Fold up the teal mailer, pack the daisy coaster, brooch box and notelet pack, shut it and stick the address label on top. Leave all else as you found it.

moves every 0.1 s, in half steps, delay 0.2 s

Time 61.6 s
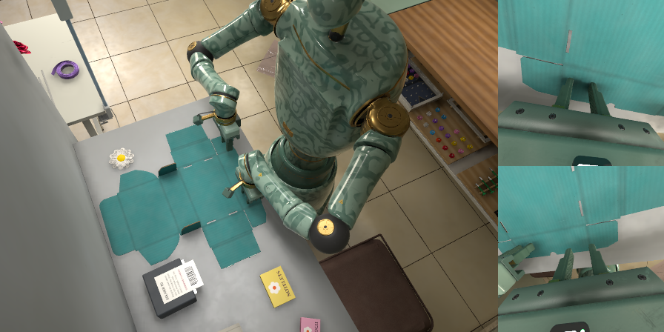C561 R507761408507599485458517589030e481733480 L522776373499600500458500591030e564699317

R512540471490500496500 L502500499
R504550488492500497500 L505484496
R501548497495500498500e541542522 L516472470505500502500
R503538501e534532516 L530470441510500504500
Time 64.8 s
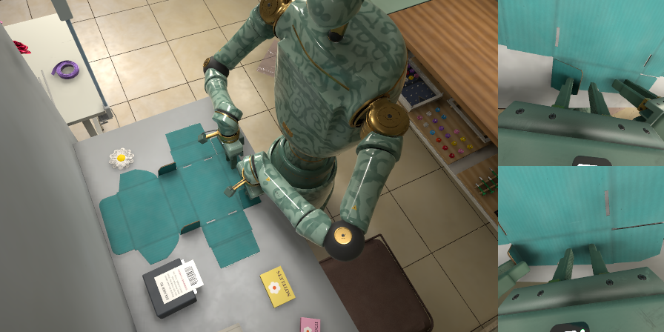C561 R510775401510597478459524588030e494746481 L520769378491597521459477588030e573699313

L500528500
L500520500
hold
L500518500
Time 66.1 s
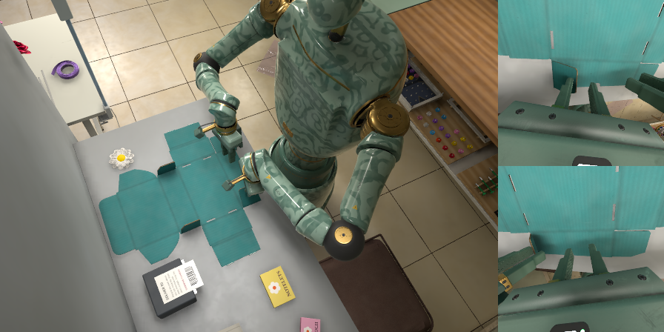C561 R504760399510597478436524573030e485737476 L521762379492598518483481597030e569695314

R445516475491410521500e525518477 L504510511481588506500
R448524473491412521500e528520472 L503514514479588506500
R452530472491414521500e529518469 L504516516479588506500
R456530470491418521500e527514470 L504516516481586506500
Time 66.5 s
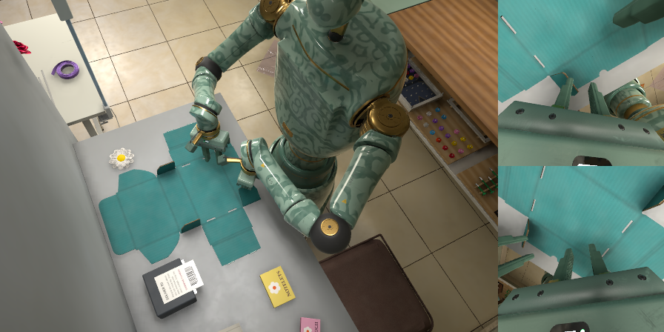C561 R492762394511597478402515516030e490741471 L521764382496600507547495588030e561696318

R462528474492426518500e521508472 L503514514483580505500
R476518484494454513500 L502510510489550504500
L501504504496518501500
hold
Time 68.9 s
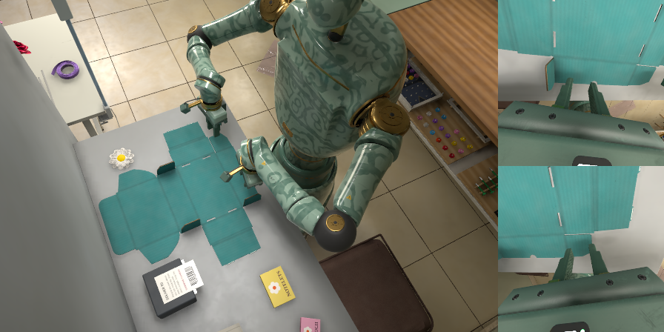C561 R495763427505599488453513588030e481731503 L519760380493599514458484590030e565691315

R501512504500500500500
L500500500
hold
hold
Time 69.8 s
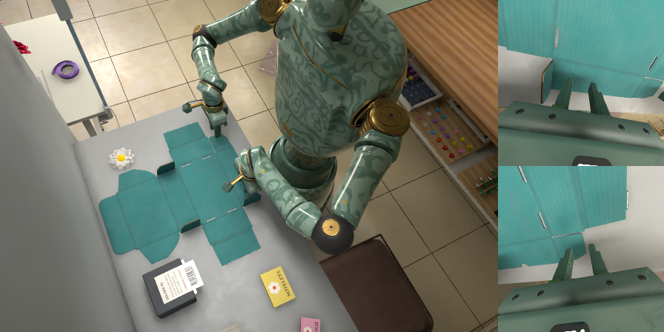C561 R495772429506599489456512589030e485736506 L519771380493599514456485588030e566697316

R503518497 L500522500
R503516492
R506516489
R509514484
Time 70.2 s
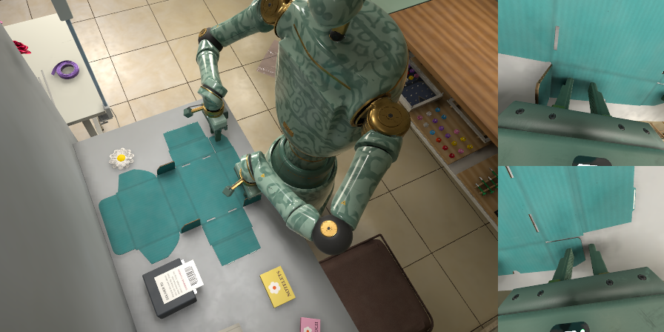C561 R495776429505599489456512589031e487738505 L520775379493599513456485589030e565699317

R510512481
R512510480
R512502480
R508494482
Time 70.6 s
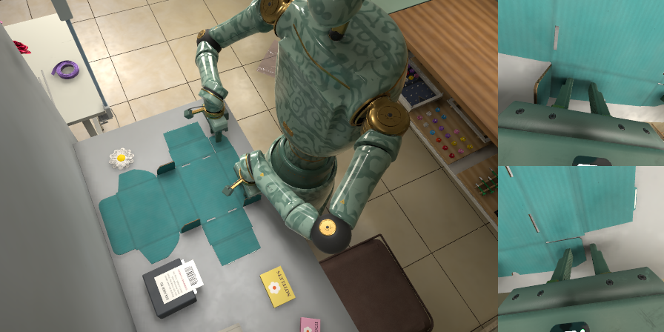C561 R496776429504600492456509589034e486738503 L520775379493599512456486589031e565699317

R504482488 L501520502
R503468490
R507464484
R509462479
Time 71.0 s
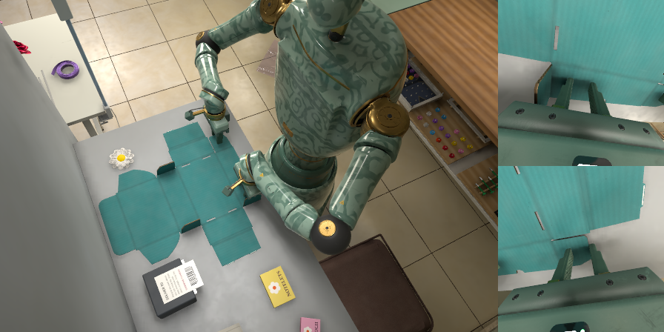C561 R497774427505599490456511589032e485736501 L520775379493599512456486589030e565699317

R512462471
R516464464e486488460
R522468453495500498500e492494452
R527476444492500497500e496500446
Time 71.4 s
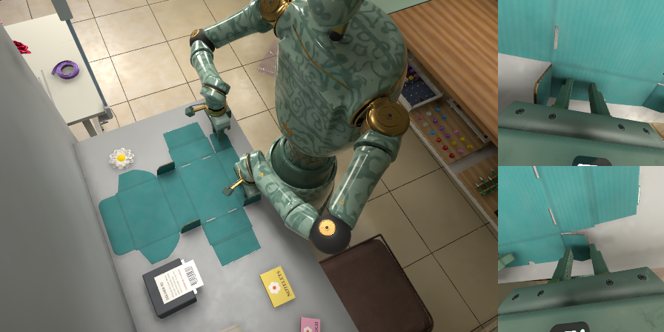C561 R498766423505599490456511589033e480731495 L520775379493599512456486589030e565699317

R531492436491498495500e506512446
R534508433490498496500e522528448
R530526439490500496500e537544462
R523542454489500494500
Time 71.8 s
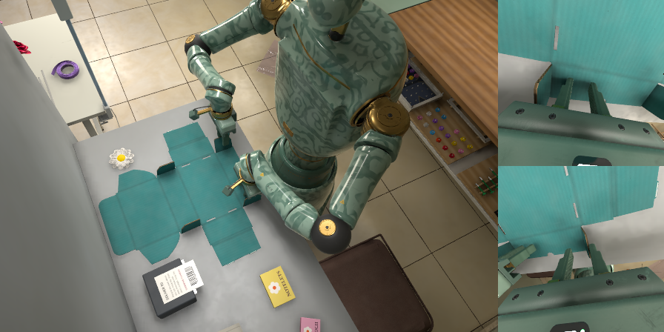C561 R504759412507599487456515589030e479731482 L520775379493599512456486589030e565699317

R512556476490500496500
R506552487490500496500
R502548495
R499540498e532530515
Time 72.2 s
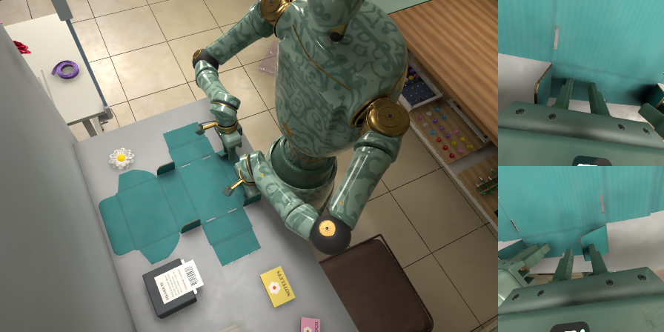C561 R508768404510597480457523587030e488741481 L520775379493599512456486589030e565699317

R498528501
R498520501
R498520501
hold
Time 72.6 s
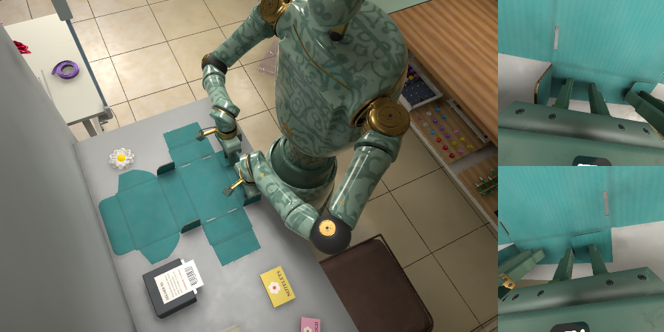C561 R508774403510597478457525587029e492745483 L520775379493599512456486589030e565699317

hold
R498512501 L501514502
R497478499 L501478502
R495438498500496500500 L501440502502504499500
R483422494496474506500 L499426509499522503500
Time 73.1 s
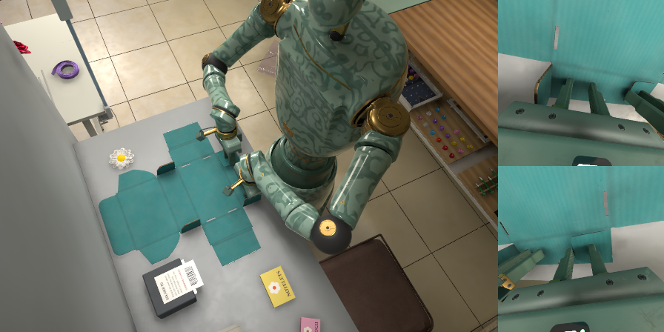C561 R508774404511597479457524587030e490744482 L520775379493599513456486589030e565698316

R466438490494448511500e471466481 L504444516494544502500
R450468483493428516500e493490483 L504474516490566502500
R442492478492418518500e508504482 L501494513486582503500
R443510475490412519500e518514480 L501506513486588503500
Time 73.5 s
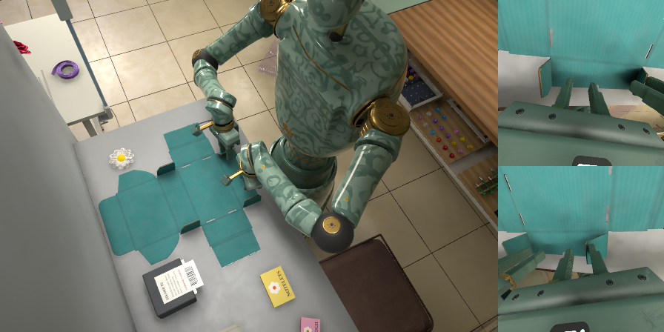C561 R503760402511597478434524572030e484737478 L520762381495599511478488597030e562691317

R447518474491410521500e523520478 L503510514486590503500
R450524470489412522500e529520471 L504514516484592504500
R453528469491414521500e531520469 L504516516484592504500
R458530469491418521500e527516466 L502518516484590504500
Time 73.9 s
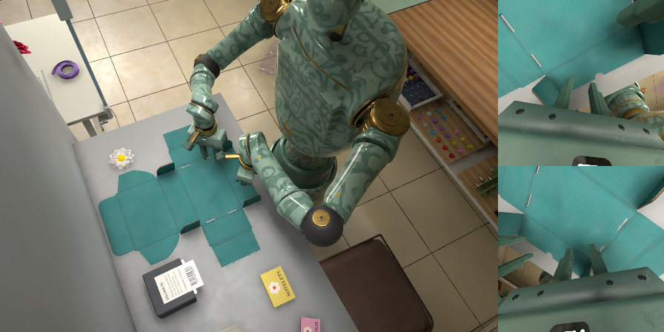C561 R490762396511597478402514514030e488740473 L520764384496600504543498590030e557692321

R463528472492426518500e521510470 L504516516486584503500
R476518484494454511500e512504482 L502510510491552504500
L501504502496518501500
hold
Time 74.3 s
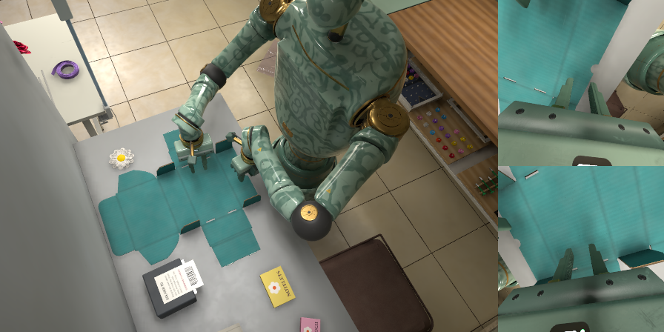C561 R482768390512597479409502458030e492742466 L521767387493600496588508546030e553696324

hold
hold
hold
L501500502
hold
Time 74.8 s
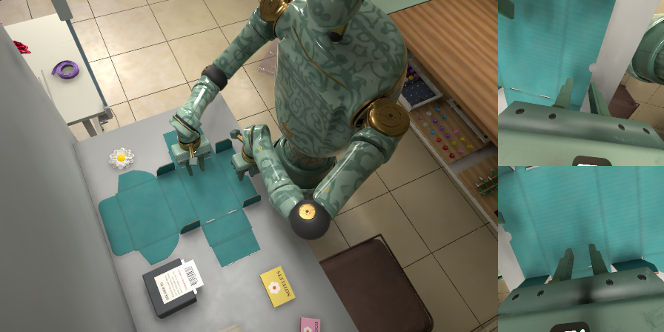C561 R481769390511597478410500456030e493742467 L521768387492600496589509544030e553696324

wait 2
R500512500500500500540 L501514497500500500523
R499526498500500500540 L500526496
R501530497500500500540 L500530496
R501528497500500500513 L500526496
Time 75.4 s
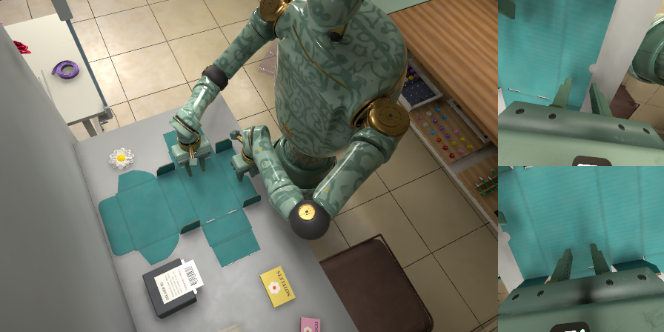C561 R481771389511597478410500456066e494743467 L521770387492600496589509544053e554698325

R500530500 L499526496
R500532500 L494528496
R501528502 L490518496
L484510491
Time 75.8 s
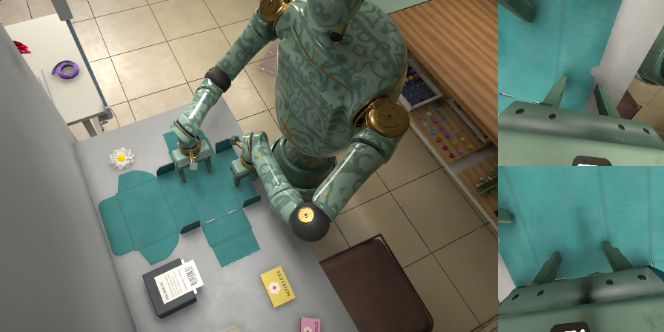C561 R481776389511597477410500456079e496744467 L520776386492600496589509544053e555702325

L478510489
L475508486
L475506486
L483502490
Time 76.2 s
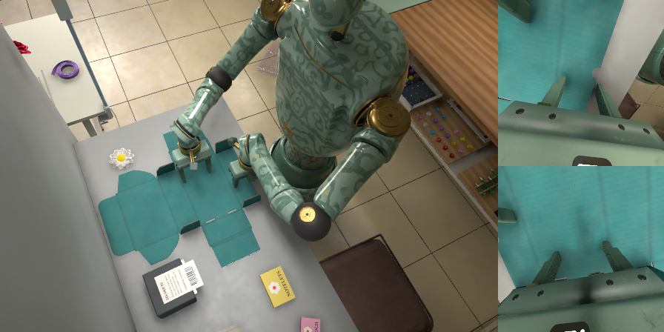C561 R481776389511597477410500456079e496744467 L519776386495600498590506543056e555702325

L484496491
L484488491
L482476492
L480468493
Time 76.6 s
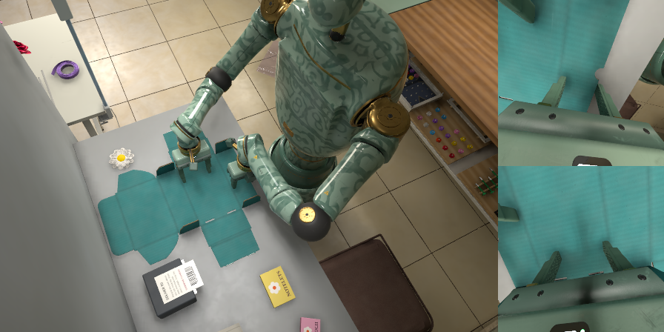C561 R481776389511597477410500456079e496744467 L518775385494600497590506543056e554701325

L477468492
L479474491
L490490497
L506510504
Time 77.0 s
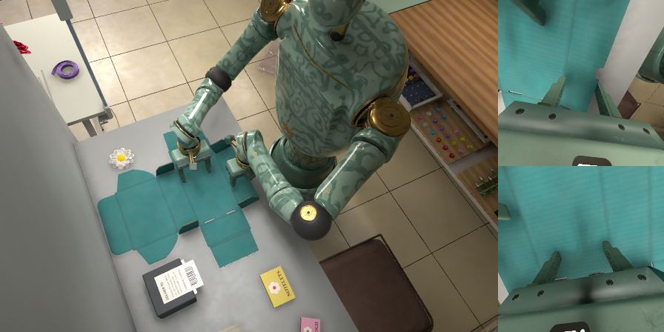C561 R481776389511597477410500456079e496744467 L517770384494600496590507543056e554697324

L512530508
L511540506
L497528499
L486506493
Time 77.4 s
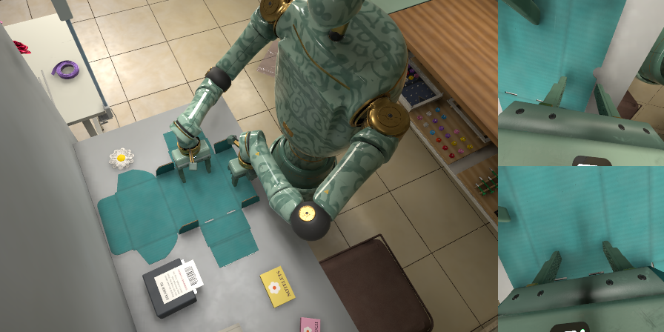C561 R481776389511597477410500456079e496744467 L519775386492600496590509544053e554701325

L481486490
L484472491
L477462490
L471462486
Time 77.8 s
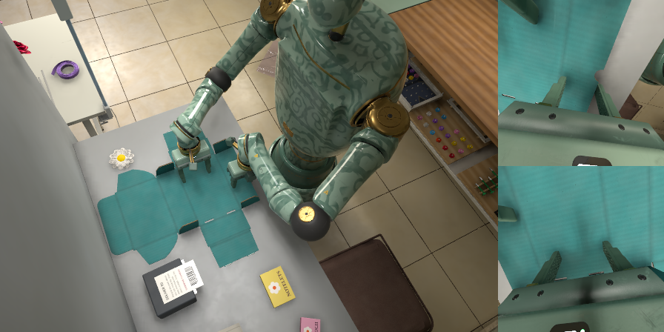C561 R481776389511597477410500456079e496744467 L518773385493600496590508544055e554699325

L466466484
L462476481
L465498482500498504507
L473516485
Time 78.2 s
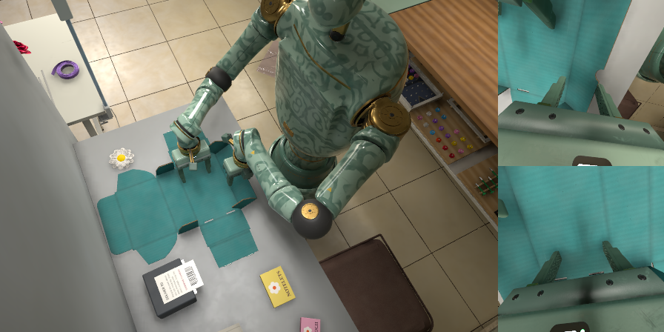C561 R481776389511597477410500456078e496744467 L513766383494600496590507543055e553694324

L486514491
L491506495
L494502496
hold
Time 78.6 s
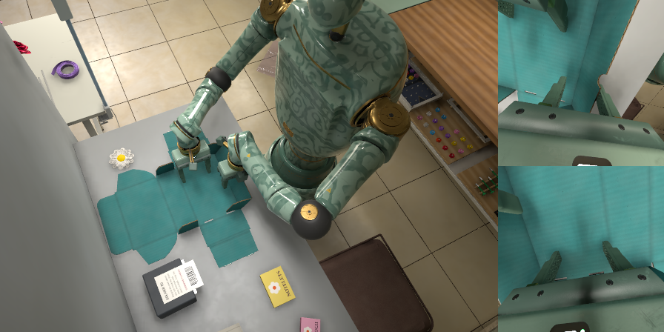C561 R481776389511597477410500456078e496744467 L511768382492600496589509544054e553696324

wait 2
L494504496500500496490
L491506495503502492500
L490506496504502490460
R503522501503498501500 L491506495504502490460
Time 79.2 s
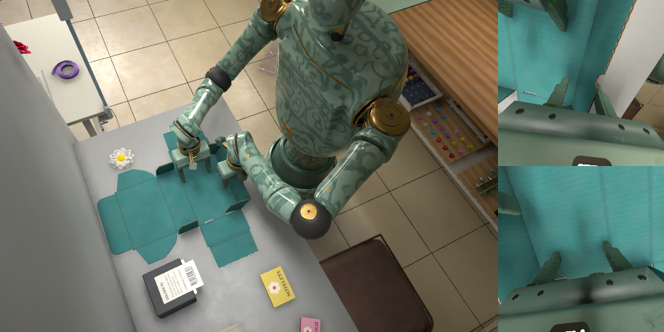C561 R481776389511597477410500456078e496744467 L510769381495600498590505543045e553696325

R499496503506498504500 L492504497504502494484
R491460504510500504500
R480410504514500507500 L499508498
R464388506516500509500e422406477 L501510497
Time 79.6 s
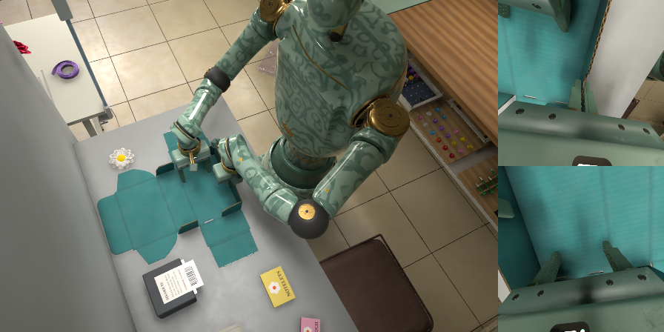C561 R480772389509598482410500457079e493742465 L509769381500600500591500542003e553697325

R423418511519502510500e419394487 L501512497
R390464516521502509500e445416487
R401514516516502507500e485468484
R433550511509500505500
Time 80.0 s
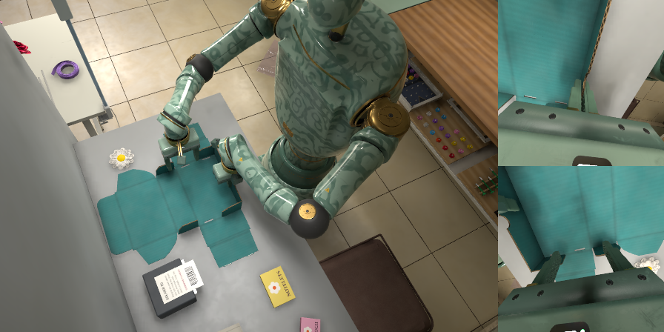C561 R465756392502600496410500457079e478723461 L509769381499600500591501542003e553697325

R468562506503500503500
R493560503
R510540504
R520518507
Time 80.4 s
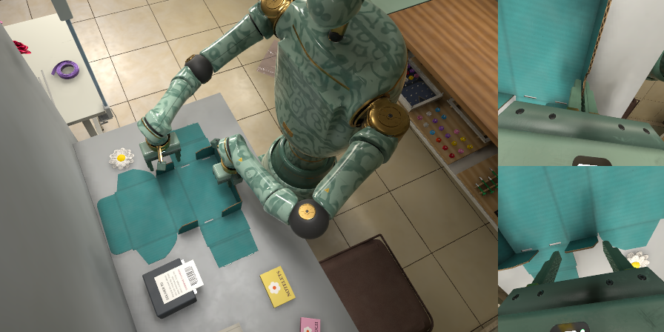C561 R456767393500600500409500458079e481726460 L509769381499600500591500542003e553697325

R521496509
R523484508
R523478508
R525476509
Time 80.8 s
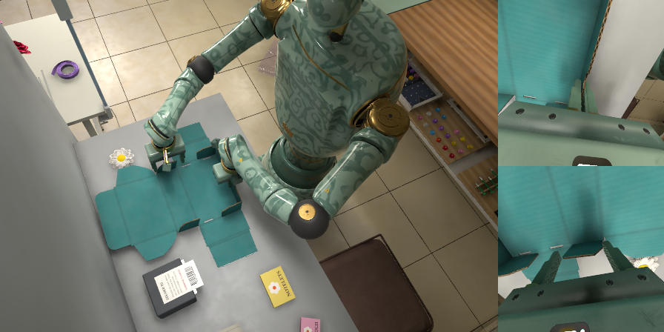C561 R459767395499600499409499458081e481728463 L509769381500600500591500541003e553697325

R530478510 L497512499498496501500
R532482511
R533488513
R531492513
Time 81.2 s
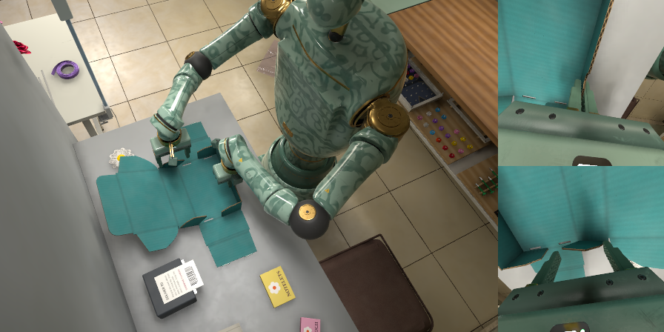C561 R464762397498600499409498458080e479726466 L509769381500600501591500541003e553697325

R531496513
R531500513
R530504512e502506510
R530508512
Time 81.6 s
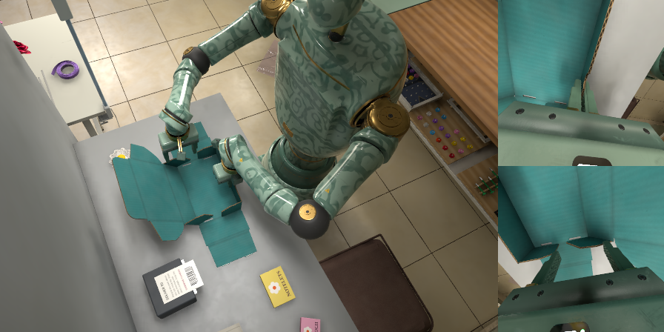C561 R470760400498600499409497458080e477725470 L509769381500600500591500541003e553697325

R529512512
R527516513
R526518511
R524518508
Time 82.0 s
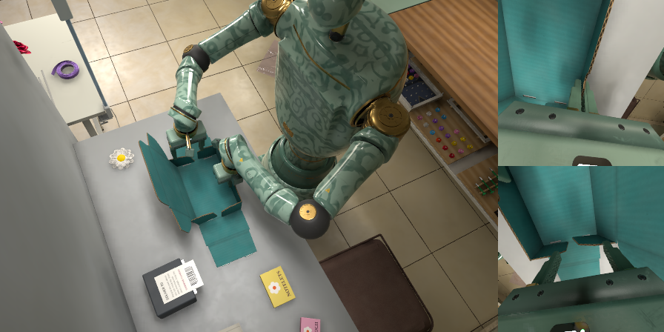C561 R475760402498600498409497458079e477726472 L509769381500600500591500541003e553697325

R520520503
R519520499
R519520499
hold
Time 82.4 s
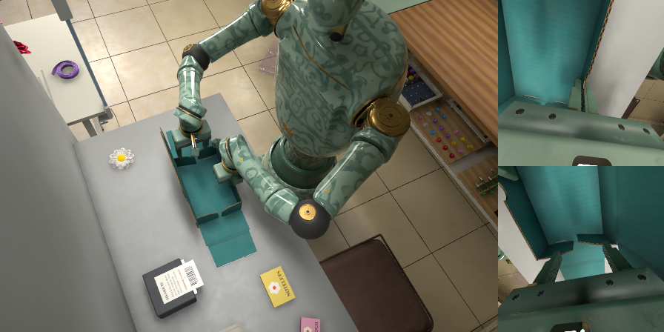C561 R478760403498600499409497458076e477726473 L509769381500600500591500541003e553697325

R514520503
hold
L497512497499496498540
L497512497499496498540
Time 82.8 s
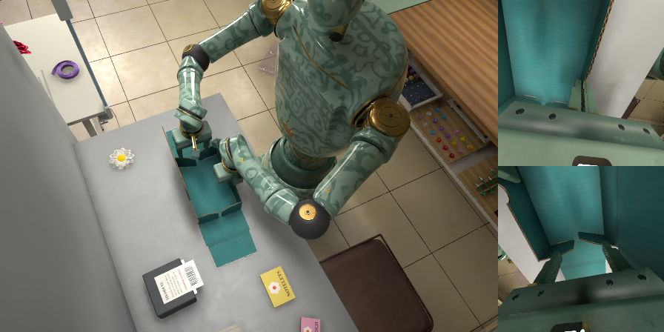C561 R478760402498600499409498458076e477726472 L509769381499600500591500541003e553697325

L497510499499496498540
L498500501500498500510
L500490500
L502458499
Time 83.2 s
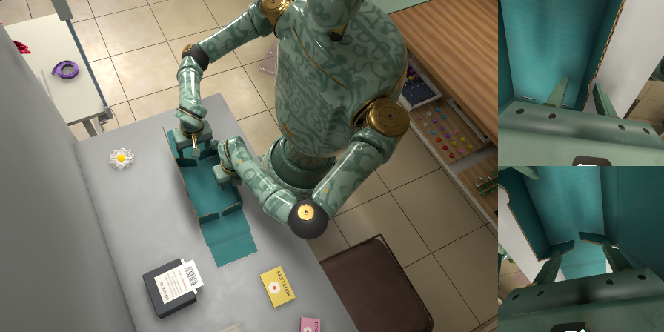C561 R479760402499600499409499458078e477726472 L509771381500600500591500542048e553698325

L503426492500506500500
L509426462501532502500
L515446429501558504500
L519470406502576506500
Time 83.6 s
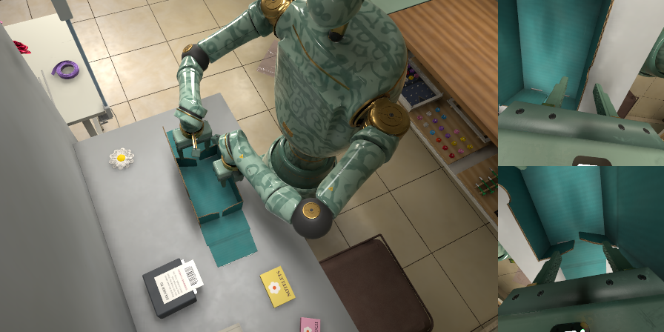C561 R479760402500600499409499458078e477726472 L510758377499600500594501533048e556690321

L519486396502586506500
L518496394501588504500
L514502395501588504500
L508514396502590506500
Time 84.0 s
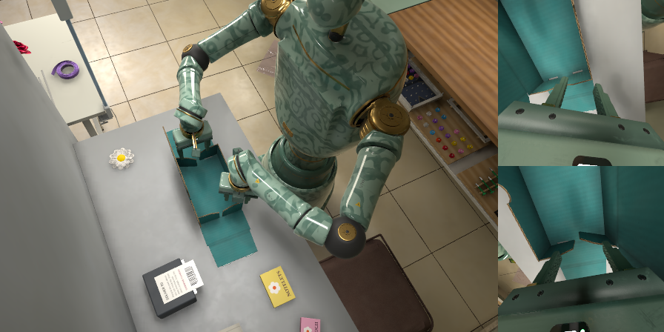C561 R479760402499600499409499458078e477726472 L514754355495600504596506473048e575692311

L501528399502590506500
L497540406502586506500
L496546420502578506500
L498554447500550504500
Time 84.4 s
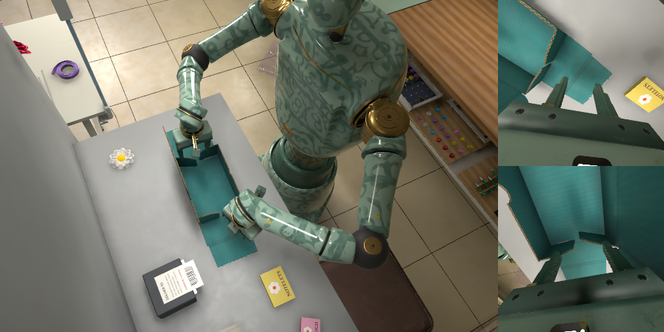C561 R479760402500600499409499458078e477726472 L514759333495599510559511420048e586698308

L498556473499520503500
L496536491
hold
hold
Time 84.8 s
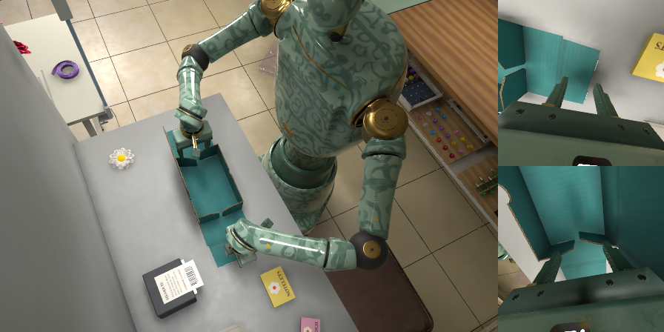C561 R479760402500600499409499458078e477726472 L514770326495599511539512409048e588704309

hold
L500500500
hold
L498510501
L496528501
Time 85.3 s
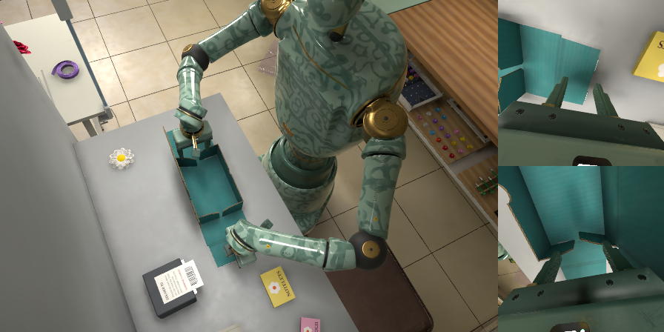C561 R479760402500600499409499458078e477726472 L514770326495599511539512409048e588704309

L496536501
L499532503
L499520503
L498510505
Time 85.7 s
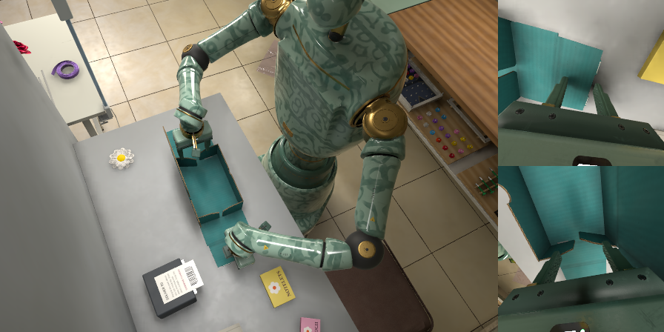C561 R479760402500600499409499458078e477726472 L513776326495599511539512409048e587707310

L496510510
L494508513
L493508516
L491504521
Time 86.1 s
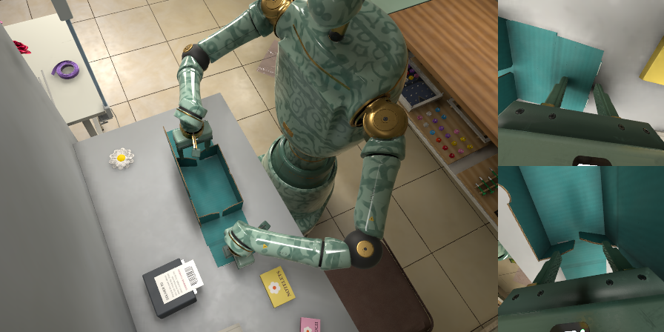C561 R479760402500600499409499458078e477726472 L513776326496600509540510409050e586707311

L491498521
L494490513
L493478516
L490466519
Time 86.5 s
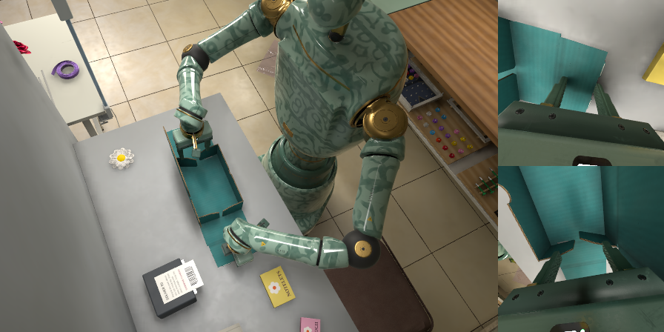C561 R479760402499600499409499458078e477726472 L512775327496600509540510409051e585707311

L488460524
L489460526
L486464529
L484468534
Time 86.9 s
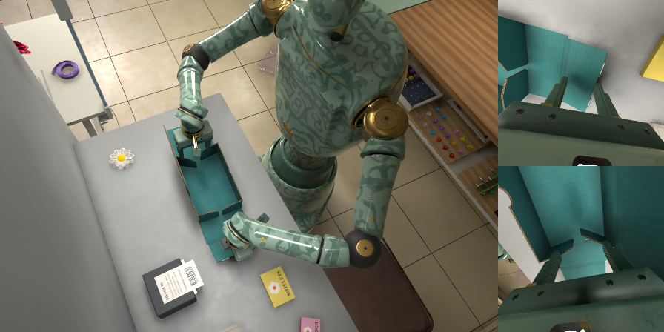C561 R479760403499600499409498458078e477726473 L511768330496599509540510409050e584704310

L481474538
L481482538
L487490510496500512500
L495500459484500530500
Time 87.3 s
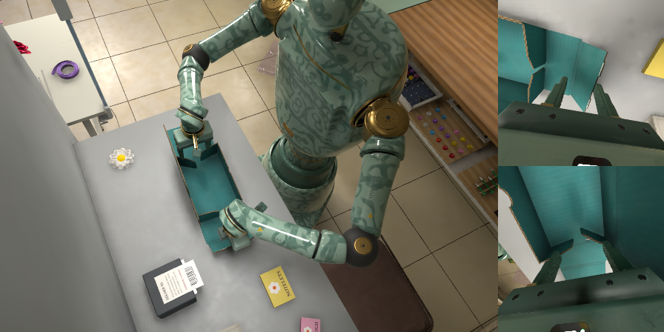C561 R479760403499600499409498458078e477726473 L509761336496599509540510409050e580701310

L501504416475498544500
L506502396469498551500
L507508398468498549500
L505522410470498544500
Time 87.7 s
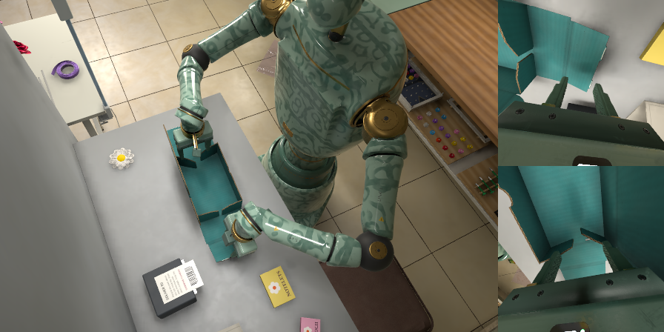C561 R479760403499600499409498458078e477726473 L509761322468594492539505408048e596703308

L504540434476498533500
L502560471
L496556501500500506500
L491530516506500504500
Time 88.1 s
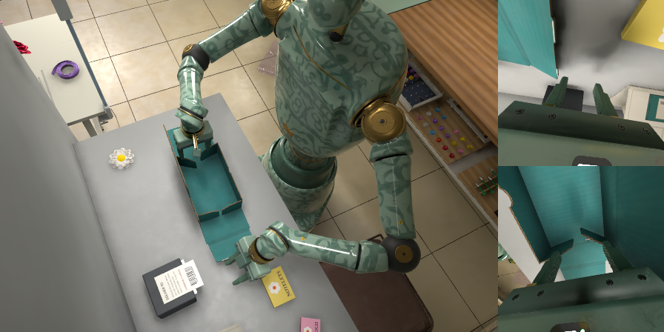C561 R479760403499600499409498458078e477726473 L509770308448582477539500408048e608707309

L491500521516500507500
L491480521526500511500
L491474521531500513500
L487480527529500512500
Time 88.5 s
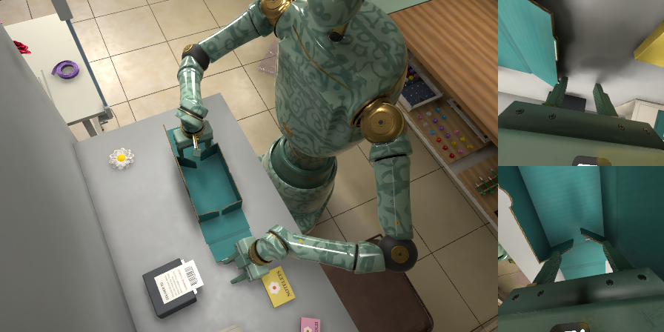C561 R479760403499600499409498458078e477726473 L508771312443581487539513409048e609708309

L485494532521500509500
L482510537508500503500
L481520540497500499500
L482520537
